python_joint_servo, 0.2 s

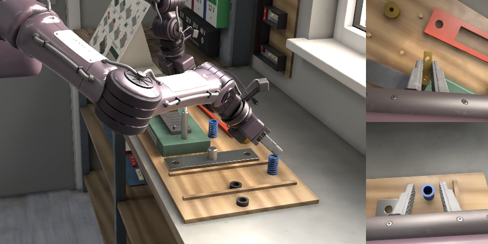R joints 55 50 -74 95 -30 -42 -80, 645 -209 87, 71 2 -70, 3 -100 0, 41. L joints 87 38 -102 94 -73 -22 -11, 551 193 85, 29 13 -95, 41 -91 0, 13. Torso joints 764. Base. Camera 60 -1318 698, 28 87 -41, 95 -30 3
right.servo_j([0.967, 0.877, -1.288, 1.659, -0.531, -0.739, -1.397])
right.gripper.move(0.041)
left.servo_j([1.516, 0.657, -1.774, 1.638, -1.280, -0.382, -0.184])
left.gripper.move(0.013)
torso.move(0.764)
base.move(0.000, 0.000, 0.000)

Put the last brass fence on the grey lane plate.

right.servo_j([0.965, 0.876, -1.289, 1.657, -0.527, -0.738, -1.400])
left.servo_j([1.643, 0.584, -1.863, 1.710, -1.281, -0.299, -0.105])
left.gripper.move(0.000)
torso.move(0.765)
